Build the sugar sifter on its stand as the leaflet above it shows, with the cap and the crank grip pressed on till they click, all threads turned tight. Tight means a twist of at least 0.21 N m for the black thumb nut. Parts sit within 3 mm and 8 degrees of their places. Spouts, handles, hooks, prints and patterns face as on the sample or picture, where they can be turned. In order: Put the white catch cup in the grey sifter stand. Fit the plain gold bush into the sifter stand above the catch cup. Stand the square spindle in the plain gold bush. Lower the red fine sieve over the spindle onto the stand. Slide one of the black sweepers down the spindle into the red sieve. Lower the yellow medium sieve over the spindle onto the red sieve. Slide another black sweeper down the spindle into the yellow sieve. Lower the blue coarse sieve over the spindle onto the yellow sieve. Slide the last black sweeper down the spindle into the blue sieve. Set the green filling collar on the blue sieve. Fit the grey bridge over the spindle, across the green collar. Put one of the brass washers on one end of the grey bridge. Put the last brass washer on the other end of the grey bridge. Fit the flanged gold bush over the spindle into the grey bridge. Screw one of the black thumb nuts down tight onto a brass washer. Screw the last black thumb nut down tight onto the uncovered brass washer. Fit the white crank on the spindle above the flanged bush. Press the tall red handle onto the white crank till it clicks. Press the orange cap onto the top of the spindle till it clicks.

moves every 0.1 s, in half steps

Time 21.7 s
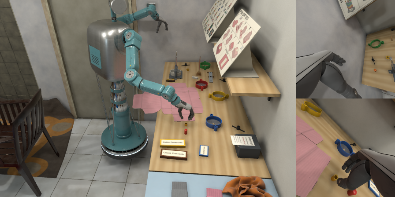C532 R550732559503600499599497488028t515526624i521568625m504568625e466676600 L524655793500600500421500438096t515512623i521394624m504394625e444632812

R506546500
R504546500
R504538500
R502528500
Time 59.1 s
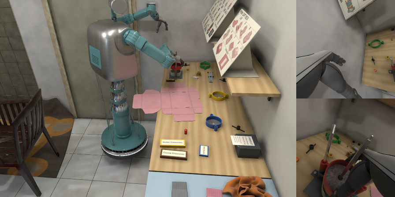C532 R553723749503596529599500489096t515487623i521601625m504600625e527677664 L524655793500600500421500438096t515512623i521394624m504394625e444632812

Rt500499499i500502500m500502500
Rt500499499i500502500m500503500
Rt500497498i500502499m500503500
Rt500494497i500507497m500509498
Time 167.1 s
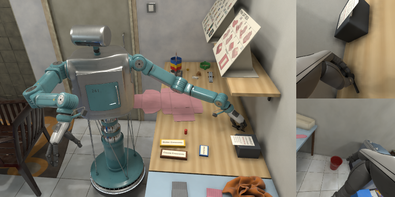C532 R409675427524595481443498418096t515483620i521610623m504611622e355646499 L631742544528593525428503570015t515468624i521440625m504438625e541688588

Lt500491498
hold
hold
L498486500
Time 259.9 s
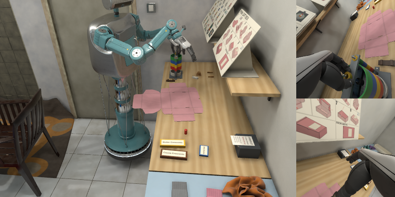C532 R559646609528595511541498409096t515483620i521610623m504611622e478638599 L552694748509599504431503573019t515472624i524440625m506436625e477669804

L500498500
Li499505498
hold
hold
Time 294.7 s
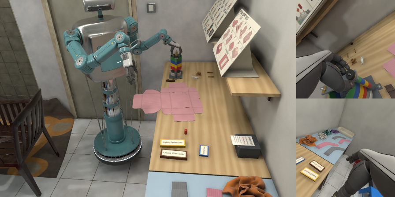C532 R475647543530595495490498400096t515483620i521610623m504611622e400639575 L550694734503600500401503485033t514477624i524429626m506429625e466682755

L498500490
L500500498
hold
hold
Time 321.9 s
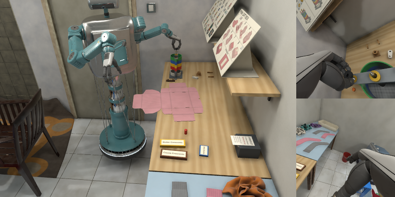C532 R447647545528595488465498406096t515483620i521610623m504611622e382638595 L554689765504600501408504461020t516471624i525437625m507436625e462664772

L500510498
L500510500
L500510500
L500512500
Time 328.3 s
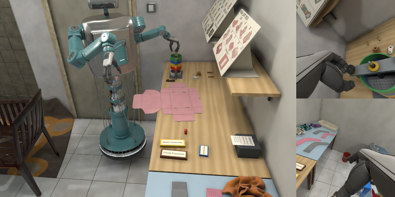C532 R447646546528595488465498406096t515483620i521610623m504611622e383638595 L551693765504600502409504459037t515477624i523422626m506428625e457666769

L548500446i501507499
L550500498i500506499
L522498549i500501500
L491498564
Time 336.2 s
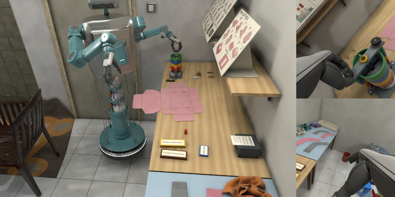C532 R447647545528595488465498406096t515483620i521610623m504611622e382638595 L554694766504600501406503535019t518470624i524435625m507437625e461663773

L500500496502556500500e534504504
L498500496502550502500
L498500496502546502500
L498500496502542502500
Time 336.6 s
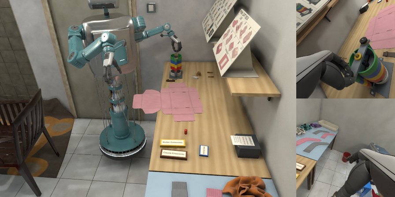C532 R447646545528595488465498406096t515483620i521610623m504611622e382638595 L554694766504600501423502564019t519470624i524435625m507437625e467662775

L498500496502540500500e530498503
L496500496502530500500t497470487m499514494e526506497
L496500496502520502500e520508495
L496500496502516502500
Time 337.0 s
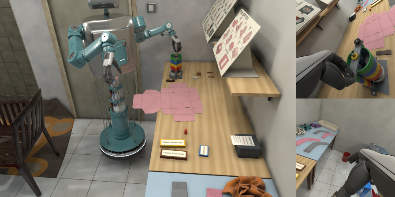C532 R447646545528595488465498406096t515483620i521610623m504611622e382638595 L555694766504600501436502577019t519470624i524435625m506438625e472662775

L496500496502516502500t495470487
L496500496500516502500
L496500496500514502500
L496500496502514502500
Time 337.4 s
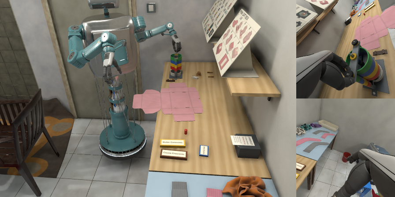C532 R447646545528595488465498406096t515483620i521610623m504611622e382638595 L555694766504600501444502583018t516470624i524435625m506438625e474661776

L498500498500498500500
hold
hold
L498500498
hold
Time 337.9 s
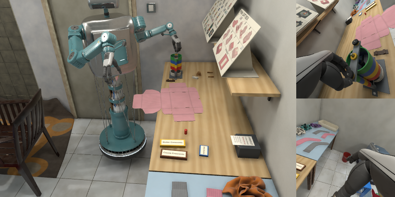C532 R447646545528595488465498406096t515483620i521610623m504611622e382638595 L555694766504600500442503581017t512469624i524435625m506439625e474662775

L500500500500500500500
hold
Lt503471488i498517494m499512494
L498500498
Lt503478492i498513496m500509496
Lt501492498i499504499m501503499
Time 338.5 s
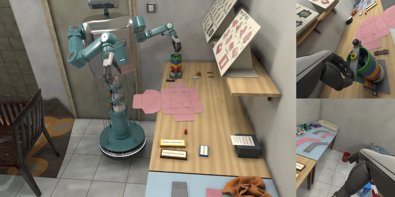C532 R447646545528595488465498406096t515483620i521610623m504611622e382638595 L555694766505600500442503581017t512469624i525435625m506439625e474662775

Lt500501500i499499500m501499500
Li499499500m500499500
Lt499501500i500498500m500498500
Lt500501500i500498500m500498500
Lt500505500i500494500m500493500
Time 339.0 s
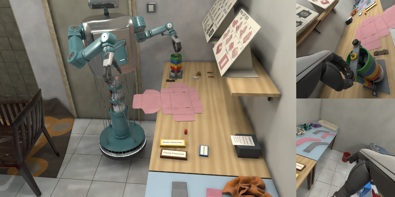C532 R447647545528595488465498406096t515483620i521610623m504611622e382638595 L555694766504600500442503581024t512472624i524432626m506435625e474662775

Lt502506500i500496500m500492500
Lt502504500i500499500m500494500
Lm500498500
Lt501500500m500501500
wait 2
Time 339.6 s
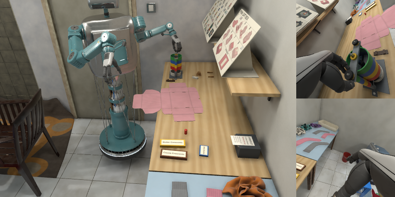C532 R447647545528595488465498406096t515483620i521610623m504611622e382638595 L555694766504600500442502581033t514477624i524429626m506430625e474662775

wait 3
L500498500
L500484498
L498468492502502502500
L493452472500508502500
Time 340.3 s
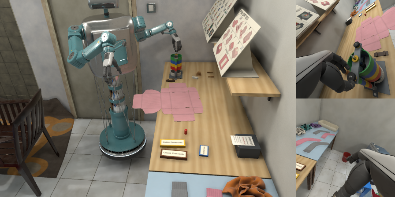C532 R447647545528595488465498406096t515483620i521610623m504611622e382638595 L554690765504600501443502582033t514477624i524429626m506430625e474660776

L490442450500512502500e514498501
L485446425498518500500e522512491
L482460407498522502500e523516489
L479480397498522502500
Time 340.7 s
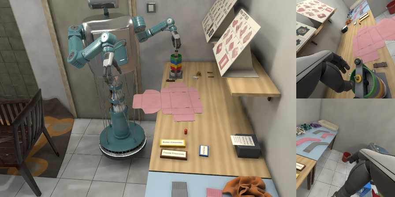C532 R447647545528595488465498406096t515483620i521610623m504611622e382638595 L551680748503600499454502589033t514477624i524429626m506430625e478661776

L475496393498520502500
L473510391498518502500
L471518389498518502500
L473522389498518502500
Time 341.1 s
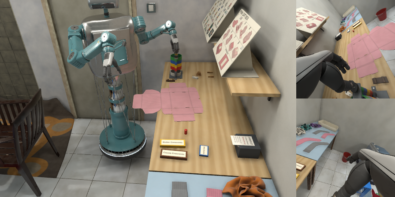C532 R447647545528595488465498406096t515483620i521610623m504611622e382638595 L546682725502600499467502594033t514477624i524429626m506430625e480665773

L473526391498518502500
L475534395498516502500
L479542399498516502500
L480548403498516500500e525520475
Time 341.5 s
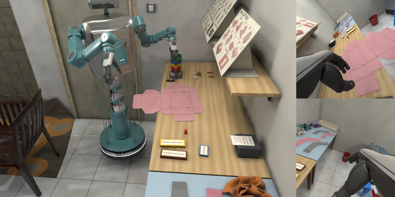C532 R447647545528595488465498406096t515483620i521610623m504611622e382638595 L541690703500600498478502598033t514477624i524429626m506430625e486670767

L484550411498514500500
L487540433498510500500
L492526458498508502500
L495512480
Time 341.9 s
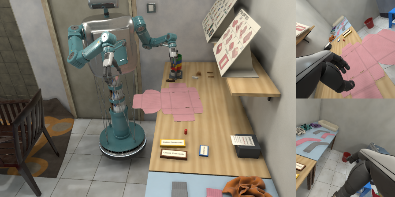C532 R447647545528595488465498406096t515483620i521610623m504611622e382638595 L539697690500600497485503599033t514477624i524429626m506430625e491673763

L498504494
hold
hold
B500504500
B500516500
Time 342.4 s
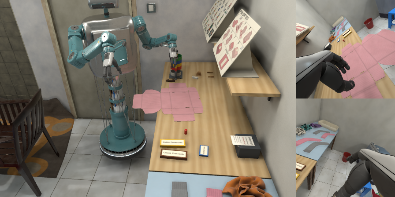C532 R448647546528595488465499406096t515483620i521610623m504611622e383638595 L540697690500600497485503599033t514477624i524429626m506430625e491674763

B499531499
B499545499
B499552499
B499552500
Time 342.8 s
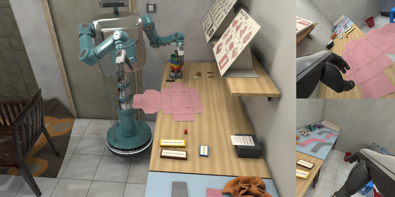C532 R466646554528595488465498406096t515483620i521610623m504611622e399638602 L558698699499600497486503599033t514477624i524429626m506430625e507674770

B499545500
B499533499
B499517499
hold
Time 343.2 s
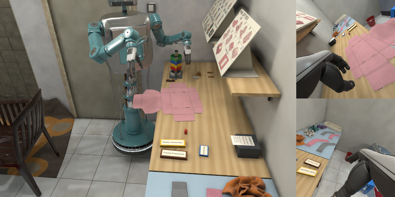C532 R478646560527595488465498406096t515483620i521610623m504611622e412638609 L570698704499600497486503599033t514477624i524429626m506430625e521674776

hold
hold
hold
hold
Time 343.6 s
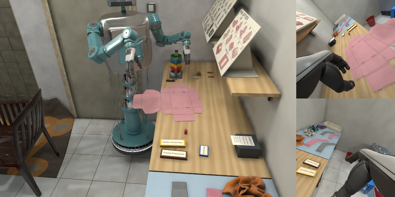C532 R476646559528595488465498406096t515483620i521610623m504611622e412638609 L569698703499600497486503599033t515477624i524429626m506430625e521674776

hold
hold
hold
hold
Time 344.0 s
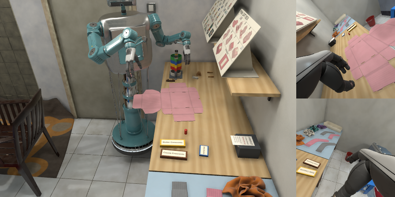C532 R476647559528595488465498406096t515483620i521610623m504611622e412638609 L569697703500600497486503599033t515477624i524429626m506430625e521674776

L506512502500506500500
L510524506500512500500
L520544511500520500500
L527562515500528500500
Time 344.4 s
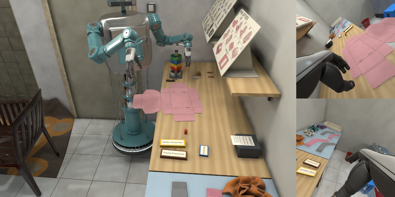C532 R476647559528595488465498406096t515483620i521610623m504611622e412638609 L572704705499600497497503600033t515477624i524429626m506430625e522673776

L531570521500534500500
L531568527498536498500
L533562532498536498500
L532560535500536498500
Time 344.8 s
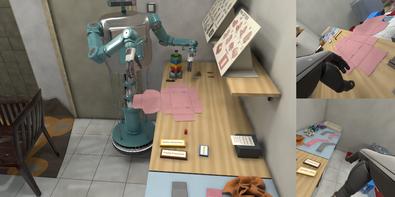C532 R476647559528595488465498406096t515483620i521610623m504611622e412638609 L578718711499600496522504597033t514477624i524429626m506430625e528672775

L538554540500536500500
L544550544500536500500
L554542548500534498500
L558536551500532498500
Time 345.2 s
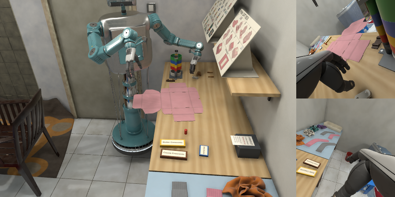C532 R476647559528595488465498406096t515483620i521610623m504611622e412638609 L588728721498600496546504589033t514477624i524429626m506430625e539669772

L550524542500524498500
L535516528502516498500
L517508515
hold
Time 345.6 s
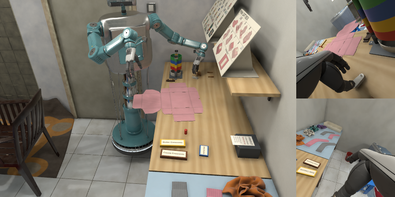C532 R476647559528595488465498406096t515483620i521610623m504611622e412638609 L594731726498600497555504584033t515477624i524429626m506430625e548666767

L500500500500500500500
hold
hold
L500518500
L498536500
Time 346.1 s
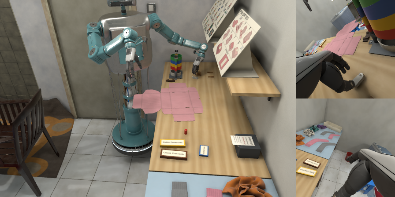C532 R476647559528595488465498406096t515483620i521610623m504611622e412638609 L594733726498600497555504584033t514477624i524429626m506430625e548667767

L498548500
L500550500
L498542500
L498530500
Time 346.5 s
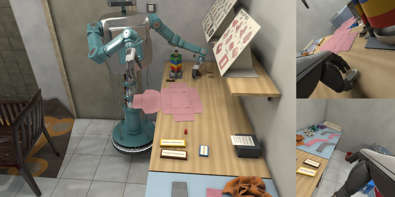C532 R476647559528595488465498406096t515483620i521610623m504611622e412638609 L594743726498600497555504584033t514477624i524429626m506430625e549669762

L500516500
hold
hold
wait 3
L498500500
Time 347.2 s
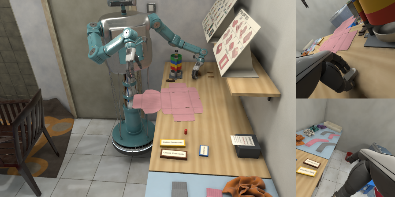C532 R476647559528595488465498406096t515483620i521610623m504611622e412638609 L594744726498600497555504584033t514477624i524429626m506430625e549670761

hold
L498500500500498500500
L500500500
hold
hold
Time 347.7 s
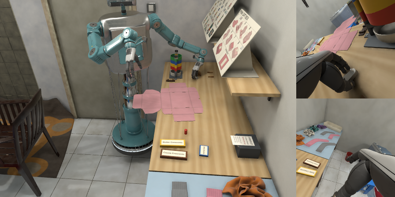C532 R476647559528595488465498406096t515483620i521610623m504611622e412638609 L593744726498600497554504584033t515477624i524429626m506430625e548670762

Lt501496500i500506500m500505500
hold
Lt500496500i500506500m500505500
Lt500496500i500506500m500505500
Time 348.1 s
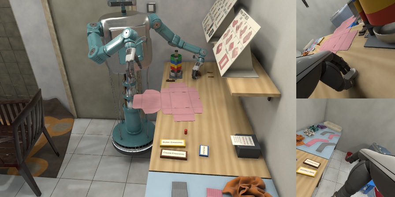C532 R476647559528595488465498406096t515483620i521610623m504611622e412638609 L593744726498600497554504584022t515473624i524436626m506435625e548670762

Li500506500m500505500
Lt500496500i500506500m500505500
Lt500501500i499502499m500505500
Lt500498499i499503499m500501499
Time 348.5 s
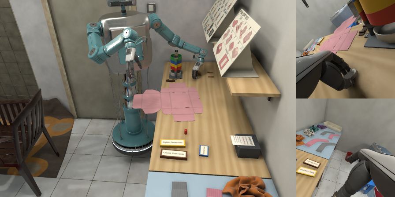C532 R476647559528595488465498406096t515483620i521610623m504611622e412638609 L593744726498600497554504584018t515473625i524440626m506440626e548670762

Lt501492498i499504498m500502498
Lt501486496i499506498m500503497
Lt501486496m500505498
hold
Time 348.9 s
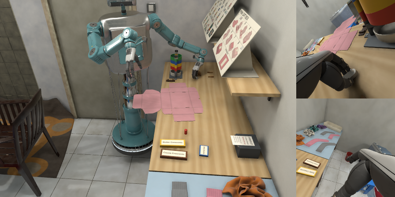C532 R476647559528595488465498406096t515483620i521610623m504611622e412638609 L593744726498600497554504584015t515470624i524441625m506439625e548670762

Lt502488497i499506498
hold
hold
L500484498
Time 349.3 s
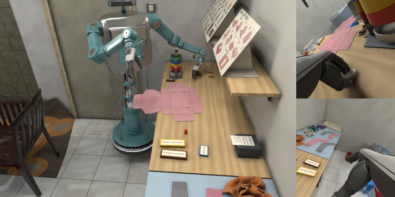C532 R476647559528595488465498406096t515483620i521610623m504611622e412638609 L593744726498600497554504584015t515470624i524441625m507439625e548670762

L496466496500498500500
L486440489500492500500
L477420481500484500500
L465410470500476500500
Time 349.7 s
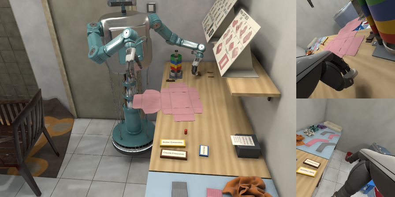C532 R476647559528595488465498406096t515483620i521610623m504611622e412638609 L590730723499600497547503588015t515470624i524441625m507439625e544668769

L456408460500470502500
L452410452500466502500
L454412446498468502500
L461416438498470502500
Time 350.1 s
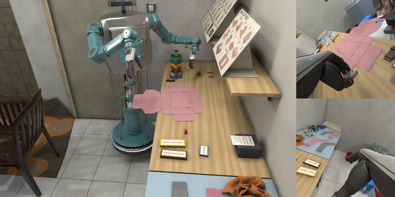C532 R476647559528595488465498406096t515483620i521610623m504611622e412638609 L581711712499600497526503596015t515470624i524441625m507439625e534668776

L467418432500470500500e492508496
L477420427500468500500
L487422423498466502500
L497424424498466502500
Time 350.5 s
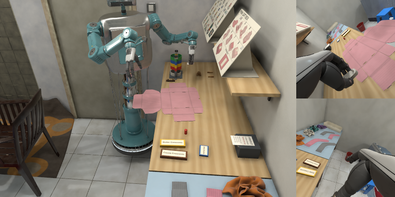C532 R476647559528595488465498406096t515483620i521610623m504611622e412638609 L577695697500600497503503600015t515470624i524441625m507439625e536669774

L503430428498468502500
L505446444500474500500
L502466464500482500500
L501484482
